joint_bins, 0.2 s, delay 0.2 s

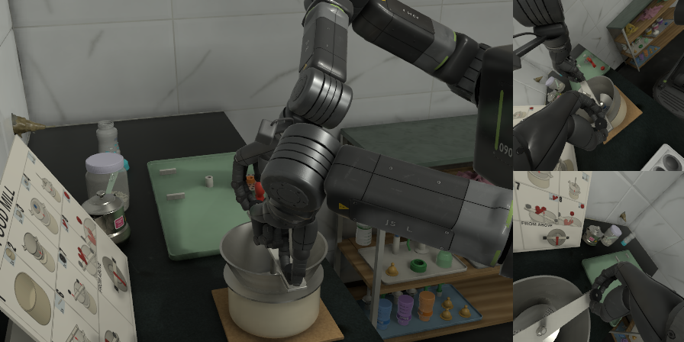R joints 124 9 -120 90 91 -90 128, 522 -77 152, 1 0 -100, 58 -81 0, 18, tips 14 30 124, 24 63 125, 6 63 125, -10 44 56, -22 42 50. L joints 96 36 -84 76 121 -78 -59, 524 120 153, 0 0 -100, 13 99 0, 18, tips 16 -30 124, 24 -64 126, 6 -64 125, -10 -43 56, -22 -42 51. Torso joints 258. Base. Camera 739 738 589, -23 -88 -41, -97 26 -1

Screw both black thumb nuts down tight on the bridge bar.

124 122 128 111 140 115 144 8 128 128 128 128 128 128 128 128 128 128 128 128 128 128 128 134 117 119 112 136 110 98 10 128 128 128 128 128 128 128 128 128 128 128 128 128 128 128 127 128 128 128
